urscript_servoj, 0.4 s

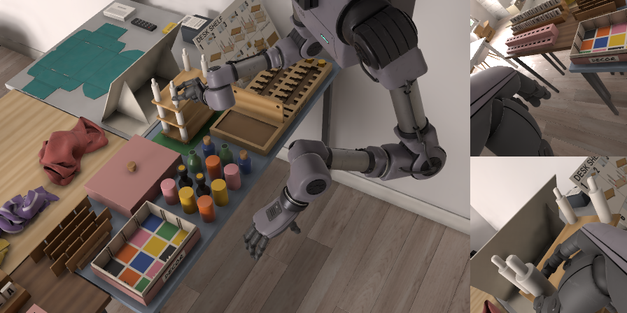R joints -17 6 107 122 70 -18, 390 -400 242, 82 -40 -42, -48 -87 -13, 8, tips 14 31 124, 22 63 125, 5 45 63, -12 43 56, -28 41 51. L joints -22 12 136 8 -81 0, 333 301 322, -6 7 -100, -99 13 7, 96, tips 15 12 123, 26 -105 124, 5 -106 125, -16 -106 122, -40 -102 103. Torso joints 725. Base. Camera 564 931 1377, -17 -65 -75, -93 35 -9
servoj([-0.2968, 0.1127, 1.8664, 2.1292, 1.2282, -0.3210]) # right
rq_move(234) # right
set_thumb([0.014, 0.031, 0.124]) # right
set_index([0.022, 0.063, 0.125]) # right
set_middle([0.005, 0.045, 0.063]) # right
set_ring([-0.012, 0.043, 0.056]) # right
set_little([-0.028, 0.041, 0.051]) # right
servoj([-0.3804, 0.2144, 2.3787, 0.1444, -1.4068, 0.0076]) # left
rq_move(0) # left
set_thumb([0.015, 0.012, 0.123]) # left
set_index([0.026, -0.105, 0.124]) # left
set_middle([0.005, -0.106, 0.125]) # left
set_ring([-0.016, -0.106, 0.122]) # left
set_little([-0.040, -0.102, 0.103]) # left
set_torso([0.725])
set_base([0.000, 0.000, 0.0000])

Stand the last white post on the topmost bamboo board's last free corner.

servoj([-0.2891, 0.1123, 1.8410, 2.1229, 1.2217, -0.3134]) # right
rq_move(255) # right
set_thumb([0.019, 0.052, 0.117]) # right
set_index([0.020, 0.043, 0.118]) # right
set_middle([0.005, 0.044, 0.063]) # right
set_base([0.000, 0.000, 0.0005])
